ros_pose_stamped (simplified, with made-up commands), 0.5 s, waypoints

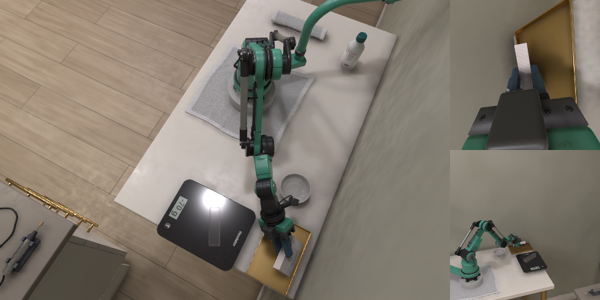R 470 -83 51, 73 7 -68, -54 -54 -64, 18. Camera 498 -239 864, -37 11 -92, 30 95 0
pose: {position: {x: 0.4697, y: -0.0833, z: 0.0509}, orientation: {x: -0.811, y: 0.423, z: -0.337, w: 0.221}}
gripper: {position: 0.0185}

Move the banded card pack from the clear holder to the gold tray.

pose: {position: {x: 0.4697, y: -0.0835, z: 0.0506}, orientation: {x: -0.812, y: 0.424, z: -0.335, w: 0.221}}
gripper: {position: 0.0760}
